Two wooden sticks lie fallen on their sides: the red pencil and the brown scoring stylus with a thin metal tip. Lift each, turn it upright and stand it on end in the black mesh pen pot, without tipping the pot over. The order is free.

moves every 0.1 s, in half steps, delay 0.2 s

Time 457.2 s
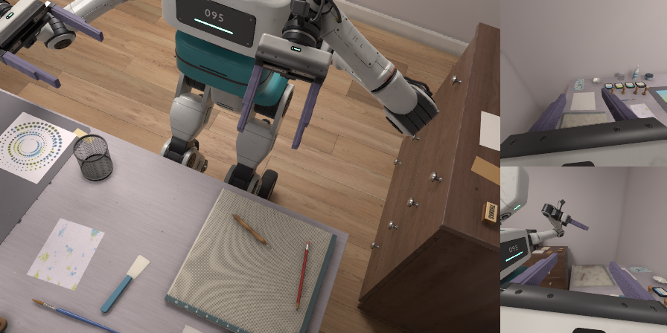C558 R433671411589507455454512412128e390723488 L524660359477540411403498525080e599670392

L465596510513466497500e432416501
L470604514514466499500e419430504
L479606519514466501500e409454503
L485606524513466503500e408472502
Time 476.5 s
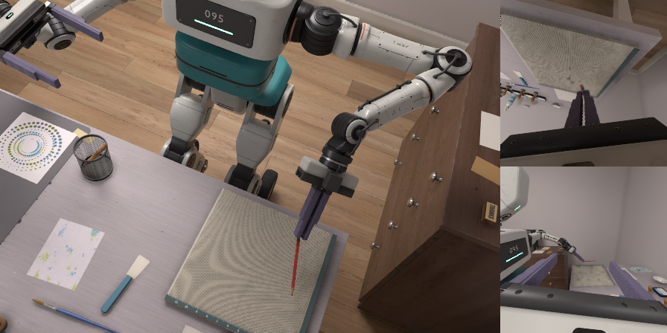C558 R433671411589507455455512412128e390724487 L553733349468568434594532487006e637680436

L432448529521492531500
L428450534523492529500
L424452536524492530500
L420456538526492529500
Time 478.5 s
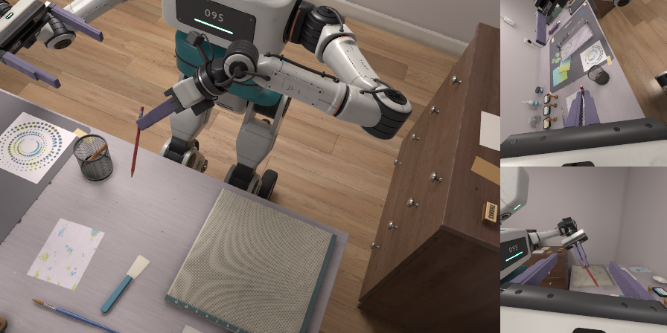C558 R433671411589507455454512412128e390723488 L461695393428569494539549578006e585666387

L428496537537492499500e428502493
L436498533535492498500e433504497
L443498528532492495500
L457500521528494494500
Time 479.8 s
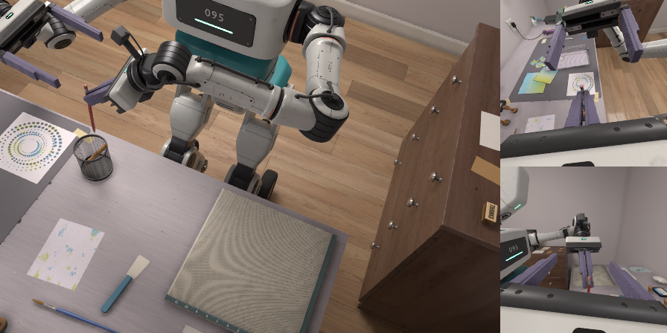C558 R433671411589507455455511412128e390723488 L434695406430568521529500596006e554668384

L496550499
L494568501
L494576501
L496578502e501530498
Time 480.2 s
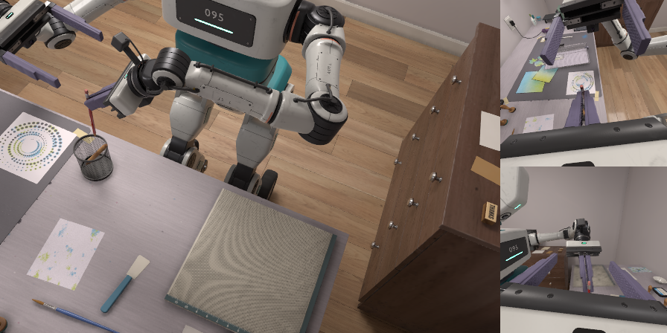C558 R433671411589507455455511412128e390723488 L434700406430568522529500596006e554671384

L496570502
L496560502
L496552502
L497542500
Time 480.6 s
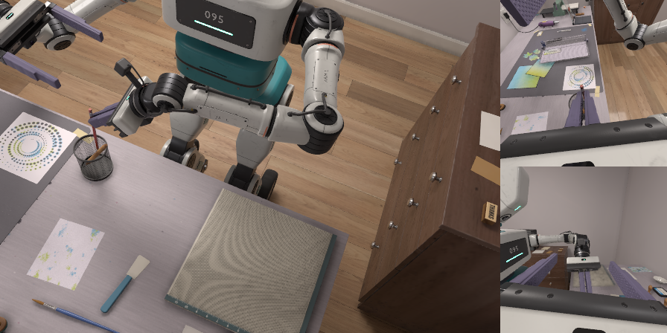C558 R433671411589507455455512412128e389724487 L433716406430568521529500596006e554678383

L497534500
L499526502
L500518500500500500517
hold
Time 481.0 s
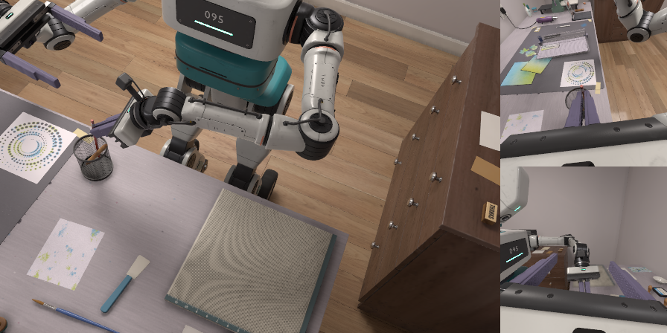C558 R433671411589507455455512412128e389724487 L432726407430568522529500596006e554683383

hold
hold
hold
hold
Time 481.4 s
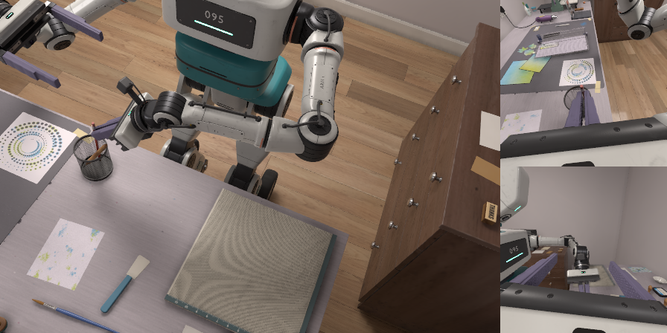C558 R433671411589507455455511412128e389724487 L432728407430568522530500596006e554685383

hold
hold
hold
L507472498
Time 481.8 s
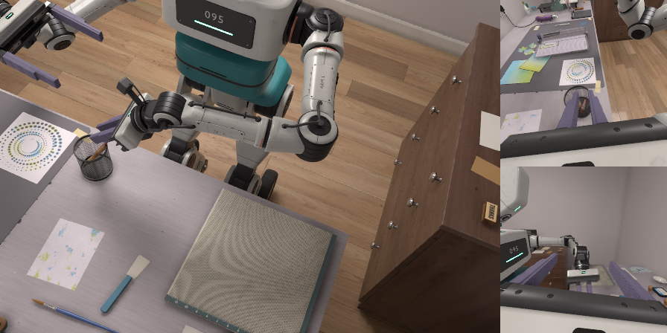C558 R433671411589507455455512412128e389724487 L432728407430568522529500596023e554685383

L518442494500500500540
L532424490500500500540
L537420489501500498540
L539428488501500498540
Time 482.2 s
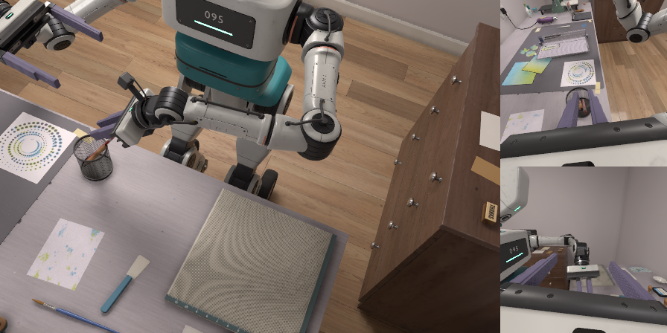C558 R433671411589507455455512412128e389724487 L434722406430568521529500596023e556682383

L536444488500500500540
L529460490500500500540
L522472492500502500540e520484501
L513486497500502500540
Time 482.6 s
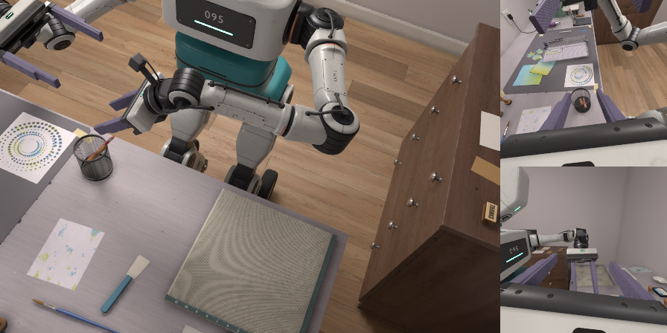C558 R433671411589507455455511412128e389724487 L442707404430568521529500596063e563676383

L504496498500500500529
hold
hold
hold
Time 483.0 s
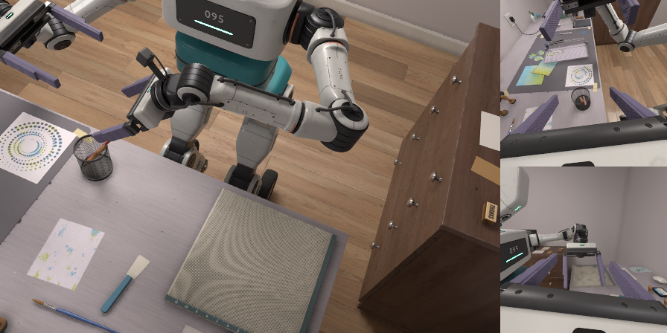C558 R433671411589507455455511412128e390724487 L445703403430568522530500596128e566674383

hold
hold
hold
hold
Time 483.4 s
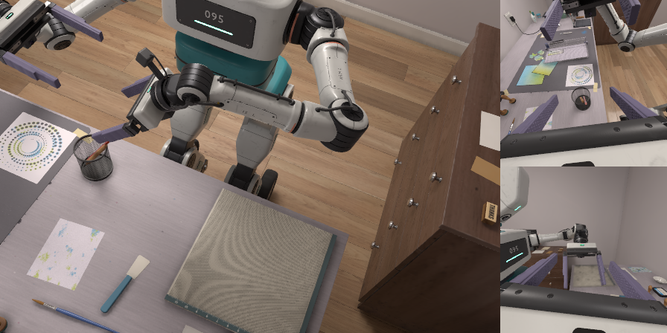C558 R433671411589507455455512412128e390724487 L445703402430568522529500596128e566674383

hold
hold
hold
hold
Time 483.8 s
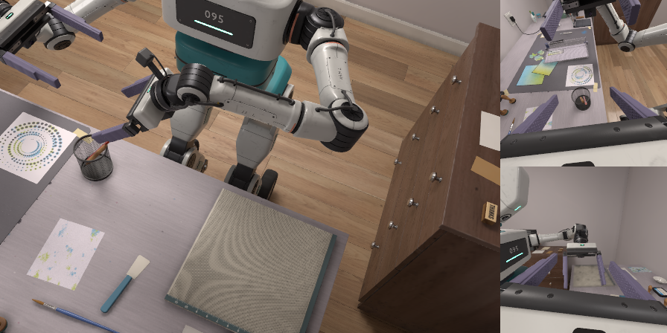C558 R433671411589507455455512412128e390724487 L445703402430568522529500596128e566674383

done
